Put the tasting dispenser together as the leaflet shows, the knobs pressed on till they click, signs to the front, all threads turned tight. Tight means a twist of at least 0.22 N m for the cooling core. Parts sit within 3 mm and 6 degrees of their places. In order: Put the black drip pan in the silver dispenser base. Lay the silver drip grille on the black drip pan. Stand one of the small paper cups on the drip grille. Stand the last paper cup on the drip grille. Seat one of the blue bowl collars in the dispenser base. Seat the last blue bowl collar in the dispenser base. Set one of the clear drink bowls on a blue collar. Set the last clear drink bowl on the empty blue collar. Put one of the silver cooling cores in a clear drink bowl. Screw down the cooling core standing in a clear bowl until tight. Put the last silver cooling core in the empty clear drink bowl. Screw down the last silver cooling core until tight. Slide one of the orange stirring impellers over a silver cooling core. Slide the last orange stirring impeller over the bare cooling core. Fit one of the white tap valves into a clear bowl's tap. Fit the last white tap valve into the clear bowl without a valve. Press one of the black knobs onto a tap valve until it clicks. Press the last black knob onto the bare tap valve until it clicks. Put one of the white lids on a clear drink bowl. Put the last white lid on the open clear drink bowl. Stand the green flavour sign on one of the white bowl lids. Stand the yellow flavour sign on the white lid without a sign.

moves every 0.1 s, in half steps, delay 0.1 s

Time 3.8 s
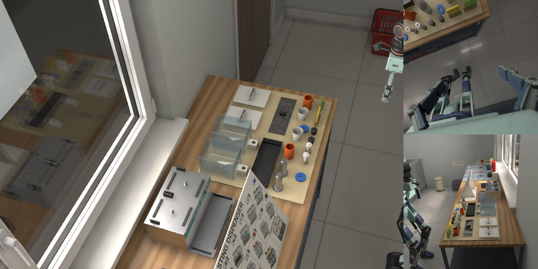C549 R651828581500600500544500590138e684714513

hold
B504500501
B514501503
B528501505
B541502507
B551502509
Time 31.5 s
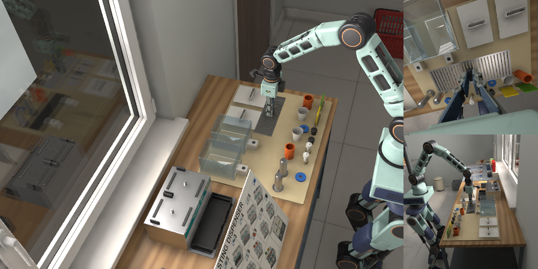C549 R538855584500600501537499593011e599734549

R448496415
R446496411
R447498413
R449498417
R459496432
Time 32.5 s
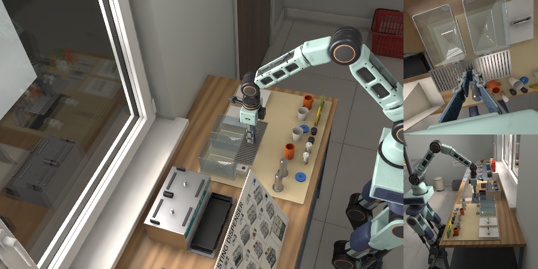C549 R517854552500600500536500593011e588735534

hold
B500505500
B500513500
B500518501
B500517501
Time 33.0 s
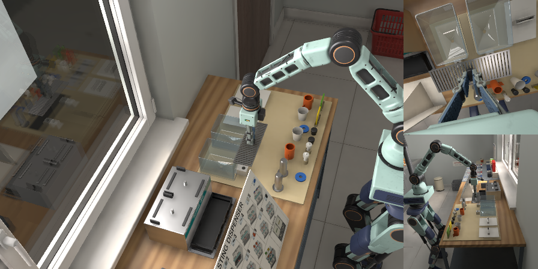C549 R516854549500600499536501593011e587735532

B500511500
hold
hold
hold
hold
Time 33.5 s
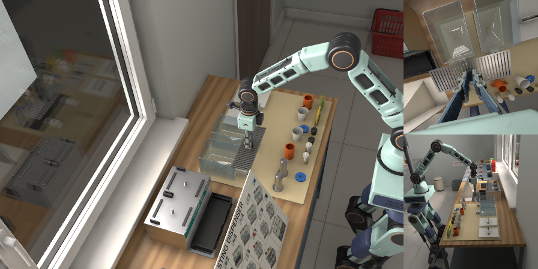C549 R515854545500600500536500593011e585735527

hold
hold
R487498477
R471498451
R458498430
R449498419
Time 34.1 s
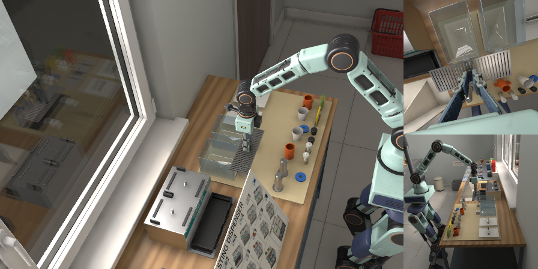C549 R512854540500600500536500593011e583736525

R447496413
R447496413
R448498415
R445498414
R445498414
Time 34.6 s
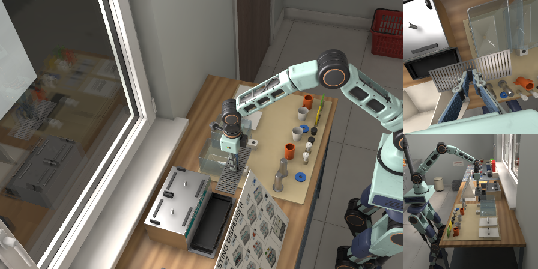C549 R497853517500600500536500593011e574742514

R447496413
R447496413
R448500415
R449514419
R455532427
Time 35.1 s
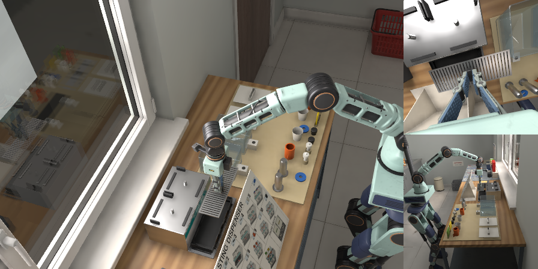C549 R482853493500600500536500593011e564754502

R468562450
R484584474
R493586492
R497574499
R500554500
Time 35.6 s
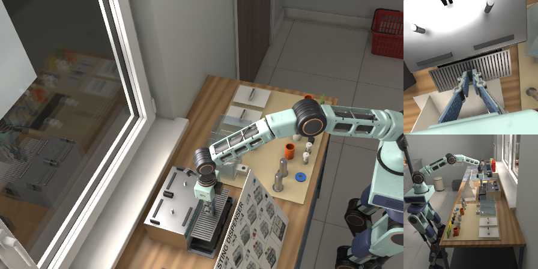C549 R475870481500600500536500593011e557772495

R501536502
R503518501
R500504500
hold
hold
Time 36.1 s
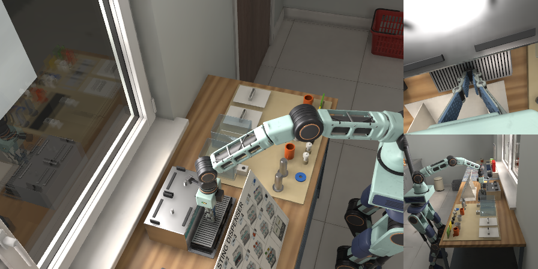C549 R475879481500600500536501593011e555776495

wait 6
R498498501
hold
hold
hold
R501504502502500499500
R501508502
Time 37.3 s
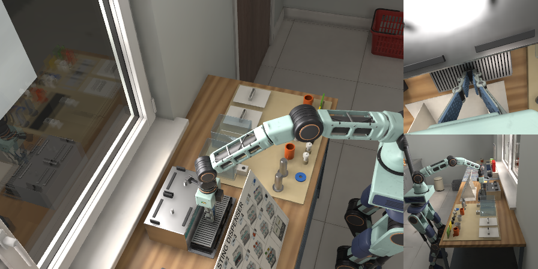C549 R475879481500600500536500593011e555776495

R500510500
R500510500
R500508500
R500508500
R500510500
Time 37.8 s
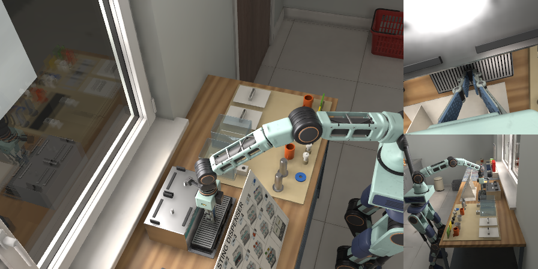C549 R475882481500600500536500593011e555778494

R501510502
hold
hold
R500500500
hold
hold
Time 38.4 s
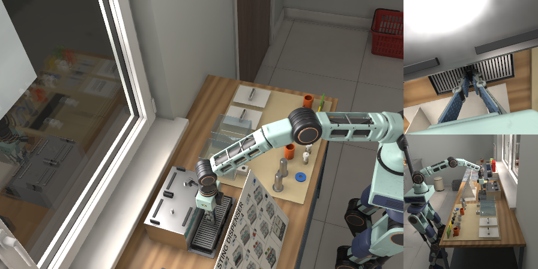C549 R475884481500600500536500593011e554779494

hold
R502500499500500500517
hold
hold
hold
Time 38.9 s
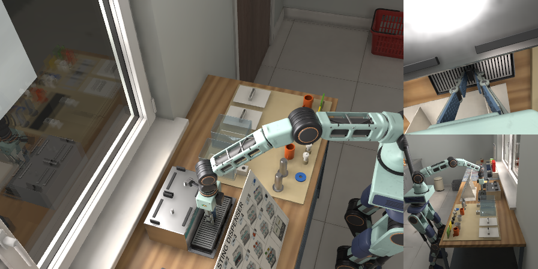C549 R475884481500600500536500593028e555779494

hold
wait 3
R500484500502500499532
R500464500
R498448501
R501438502
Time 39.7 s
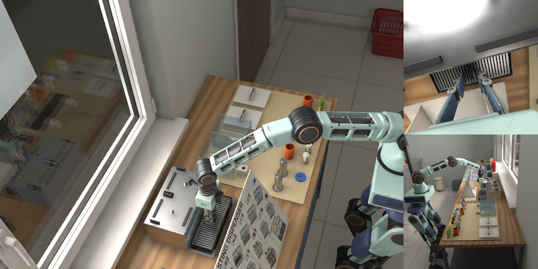C549 R475880481500600501536499593035e555777494

R503420503
R508406510
R529418532
R553444555
R565474569
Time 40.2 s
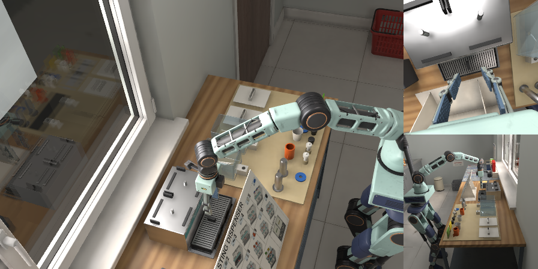C549 R478859485500600501536499593060e561762497

R573494577
R573504579e545440551
R573502579499500498500e543448550
R573502579
R573504579
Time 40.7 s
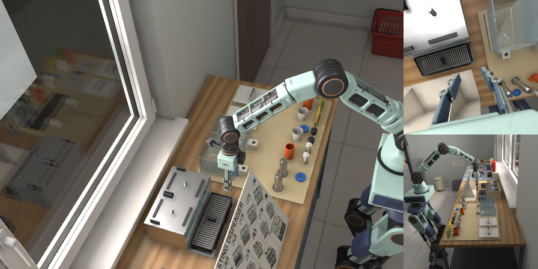C549 R497856505499600501536500593060e573742509

R573504577
R573504579
R576502580
R573502579
R573504579
